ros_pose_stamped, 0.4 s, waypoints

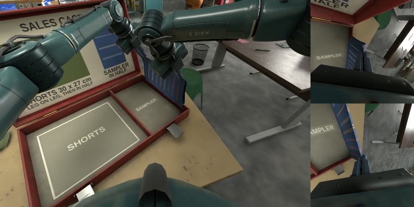R 535 -82 200, 32 -43 -85, 51 -67 53, 2. L 708 55 196, 33 -42 -85, 51 -68 53, 2. Base. Head 0 45. Camera 111 0 486, 71 0 -71, 0 -100 0
right_pose: {position: {x: 0.5345, y: -0.0823, z: 0.1997}, orientation: {x: 0.910, y: 0.308, z: 0.087, w: 0.263}}
right_gripper: {position: 0.0024}
left_pose: {position: {x: 0.7079, y: 0.0546, z: 0.1959}, orientation: {x: 0.911, y: 0.305, z: 0.093, w: 0.260}}
left_gripper: {position: 0.0023}
base: {forward: 0.0000, left: 0.0000, turn_left: 0.000}
head: {pan: -0.001, tilt: 0.786}

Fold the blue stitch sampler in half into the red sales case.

right_pose: {position: {x: 0.5414, y: -0.0881, z: 0.1976}, orientation: {x: 0.906, y: 0.313, z: 0.092, w: 0.270}}
right_gripper: {position: 0.0050}
left_pose: {position: {x: 0.7128, y: 0.0538, z: 0.1938}, orientation: {x: 0.906, y: 0.315, z: 0.099, w: 0.265}}
left_gripper: {position: 0.0043}
base: {forward: 0.0000, left: 0.0002, turn_left: 0.000}
head: {pan: 0.000, tilt: 0.785}
